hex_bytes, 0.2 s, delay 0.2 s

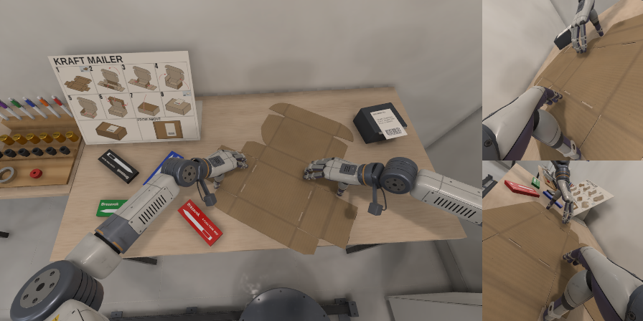R 253 708 286, -15 99 8, -87 -17 46, 96, tips 16 -15 122, 21 106 124, 4 106 125, -13 107 122, -28 104 102. L -45 708 320, 14 99 10, -79 17 -59, 96, tips 14 13 123, 21 -106 124, 4 -106 125, -13 -107 122, -28 -104 102. Base. Camera 728, -1 88 47, 100 2 0

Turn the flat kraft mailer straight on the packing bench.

7177DF7F480C8008310007FA81280080080080080080080080080080080080080090D8037FD80480C83D000800800800800800800800800800800800800800800800800800800
